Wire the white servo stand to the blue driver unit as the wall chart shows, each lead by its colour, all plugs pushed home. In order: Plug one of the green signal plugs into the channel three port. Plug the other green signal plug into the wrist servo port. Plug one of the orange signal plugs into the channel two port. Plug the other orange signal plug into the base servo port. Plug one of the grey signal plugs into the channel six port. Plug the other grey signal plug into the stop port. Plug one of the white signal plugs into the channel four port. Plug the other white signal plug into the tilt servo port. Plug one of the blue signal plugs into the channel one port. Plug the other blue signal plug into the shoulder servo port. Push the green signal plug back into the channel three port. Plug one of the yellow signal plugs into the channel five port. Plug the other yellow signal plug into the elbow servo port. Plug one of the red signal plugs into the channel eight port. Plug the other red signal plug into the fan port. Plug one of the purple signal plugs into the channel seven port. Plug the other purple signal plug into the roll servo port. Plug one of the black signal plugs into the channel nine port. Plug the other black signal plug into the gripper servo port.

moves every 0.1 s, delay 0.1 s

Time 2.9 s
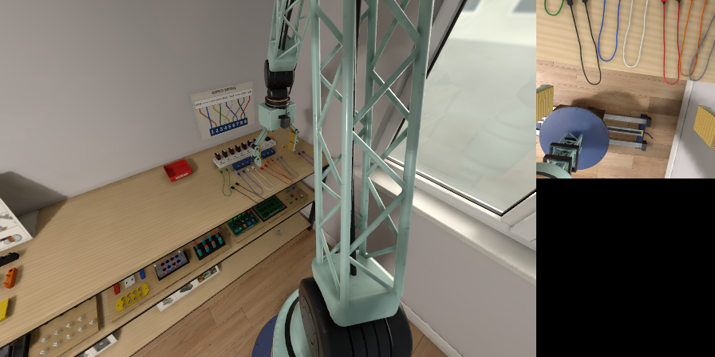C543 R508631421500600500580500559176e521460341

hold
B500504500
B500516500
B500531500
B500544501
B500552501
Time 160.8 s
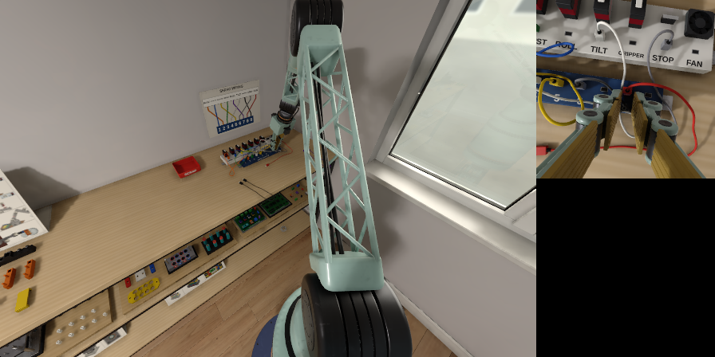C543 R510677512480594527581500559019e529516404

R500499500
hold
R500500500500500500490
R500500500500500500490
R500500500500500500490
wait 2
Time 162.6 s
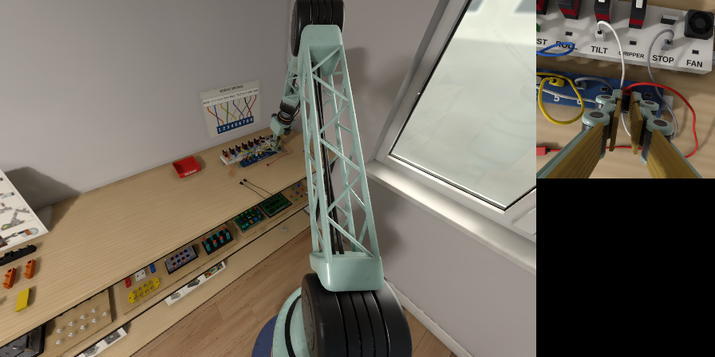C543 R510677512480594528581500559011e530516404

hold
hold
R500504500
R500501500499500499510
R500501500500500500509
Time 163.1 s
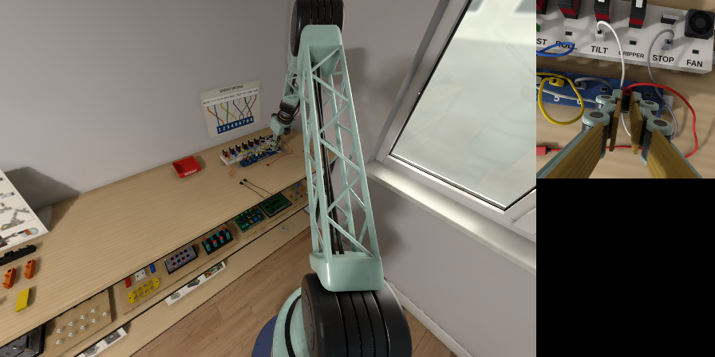C543 R510677512480594527581500559011e529516403

hold
hold
R500500500
R502494498
R504485495
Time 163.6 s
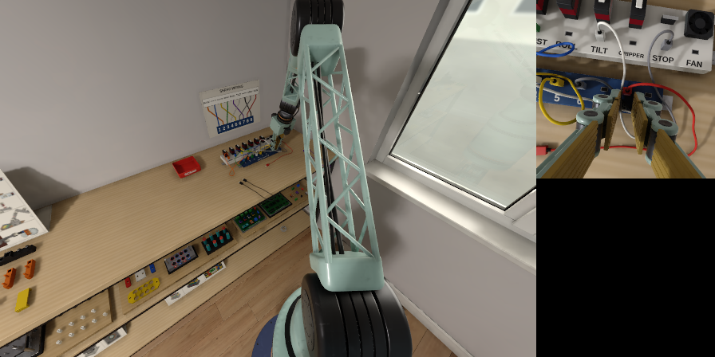C543 R510677512480594528581500559020e529516403

R507469491499501501500
R508457487496503502500
R507454482488511508500
R504460479479520514500
R499475481471527518500
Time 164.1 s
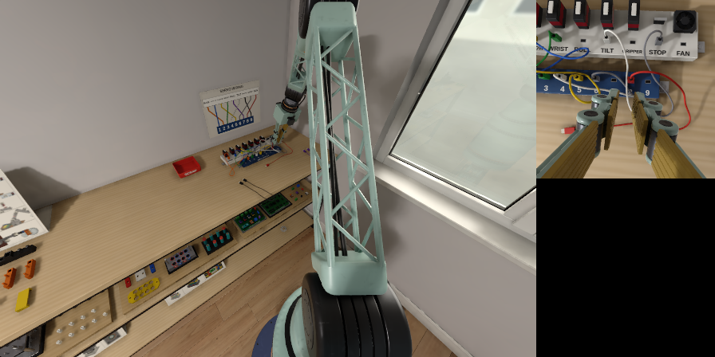C543 R514658505475595521587512548020e533505396

R494489482466529519500
R491499484462529519500
R492501484460528518500
R492503484459526516500
R492506484458523514500
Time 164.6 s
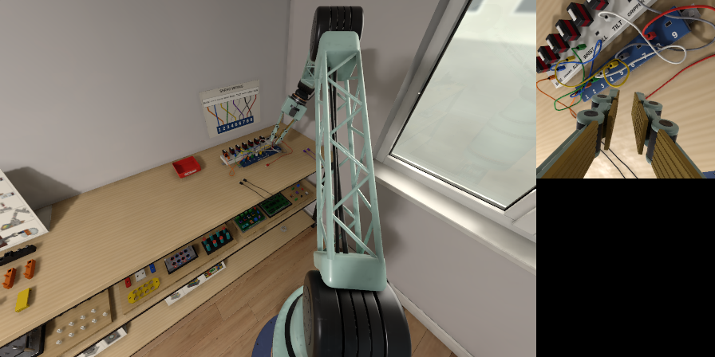C543 R510653496450585484586547478020e543520405

R492509484459518512500
R492513485461514510500
R493517486464511508500
R494522487467508506500
R494527487470505505500
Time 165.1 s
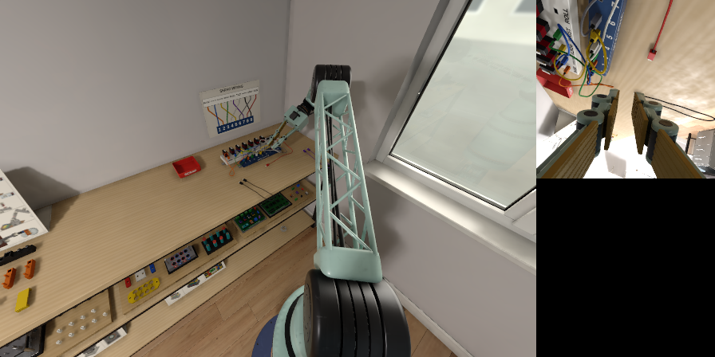C543 R507659488431556454566523429020e552556421

R493529488473504504500
R494532490481502504500
R495532493489501503500
R497526496
R498515498
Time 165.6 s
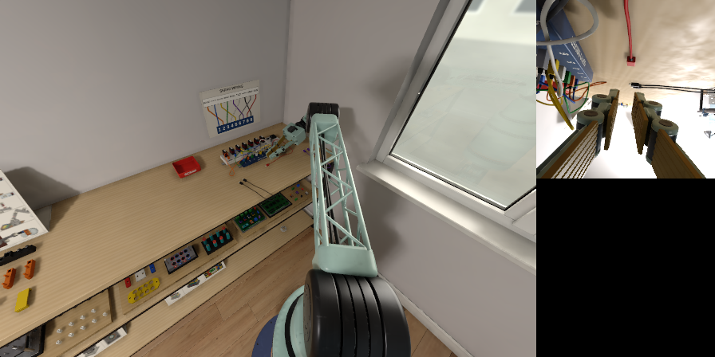C543 R504673484427536442562500422020e553589428

R499507500
hold
hold
hold
R499505499
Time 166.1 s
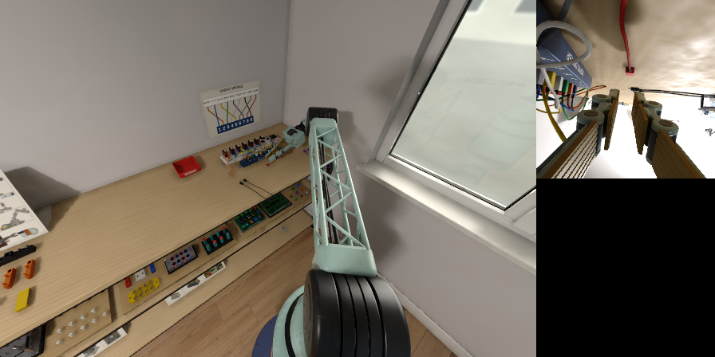C543 R503677483426534442562500421020e553594428

R498511499500499500500
R498515498
R498515498500499500500
R499511499
R499508500
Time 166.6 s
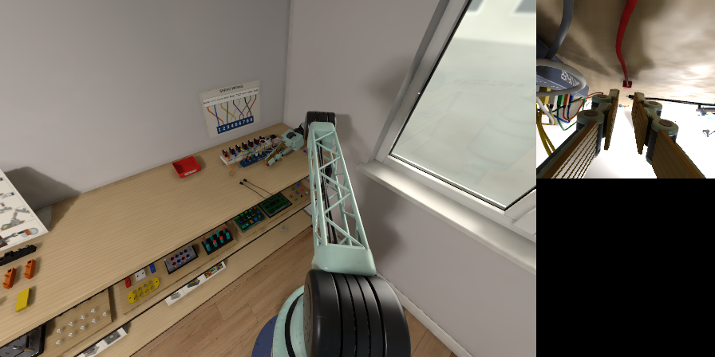C543 R503683483427534441563500422020e552599429

R500503500
R500500500500500500500
R500500500500500500480
hold
hold
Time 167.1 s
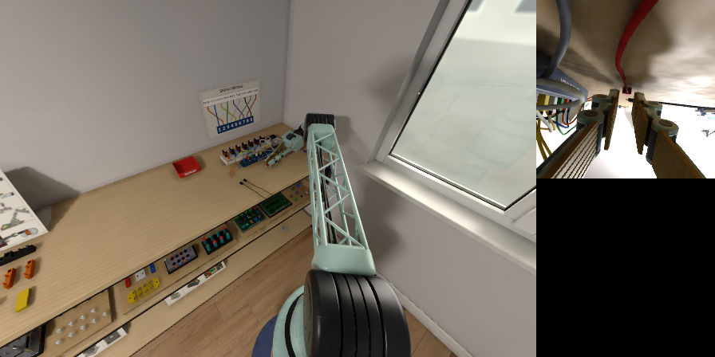C543 R503684483427534441563500422020e552601429

hold
hold
hold
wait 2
R500493500
R500484501
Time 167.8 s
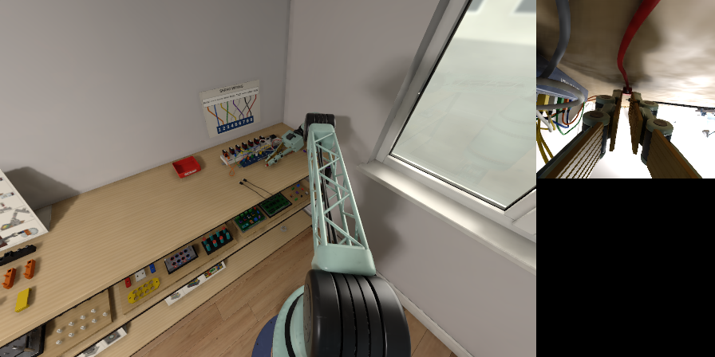C543 R503684482427534441563500422011e552601428

R501470502503500500500
R502459506507499500500
R506455519520496499500
R509459535533493498500
R511469544541489496500
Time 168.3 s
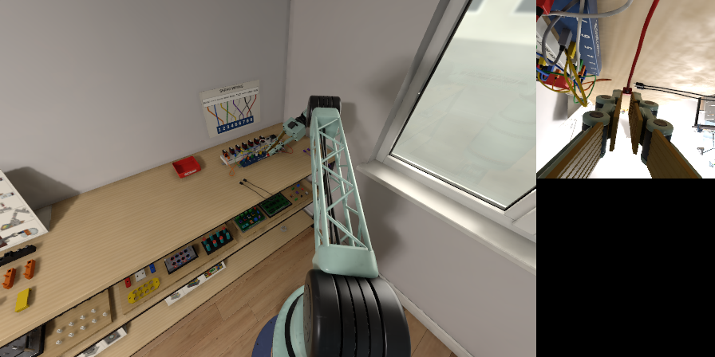C543 R504665488428545446565516426011e552582427

R512480548545486495500
R513489548545483493500
R514495548545481491500
R513499547544478489500
R512502546542476486500
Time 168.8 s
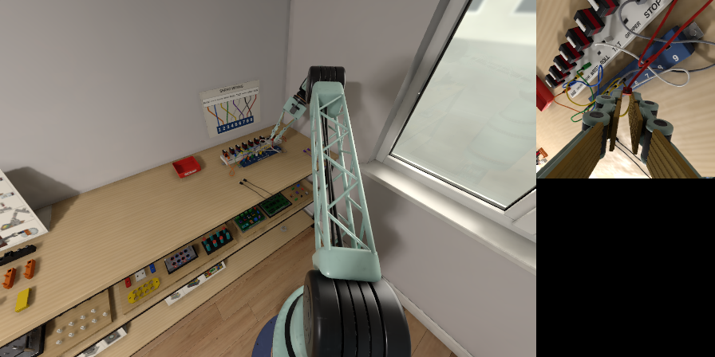C543 R510657511443578472582550472011e547557422

R512506546541475484500
R513510546539474483500
R512515543535475482500
R510521538530478483500
R507526525521486487500
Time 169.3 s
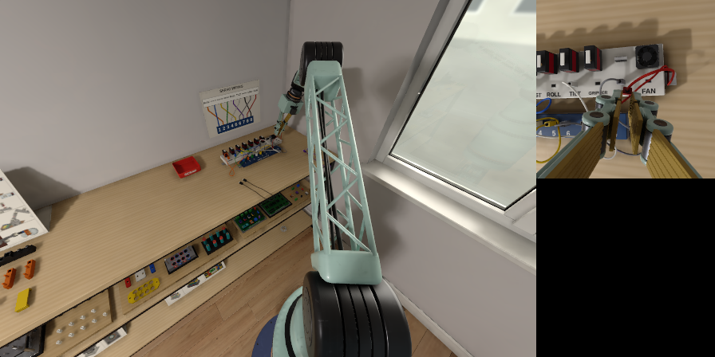C543 R517663536470594513585520548011e539539416

R504529512512493493500
R500524503506498497500
R500515500
R500507499
hold
